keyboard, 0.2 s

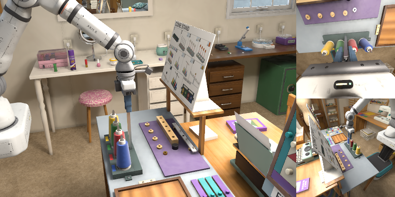R -93 460 1007, 0 100 0, 25 0 -97, 19. Camera 671, -1 39 92, 100 3 0

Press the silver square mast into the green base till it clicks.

> z9
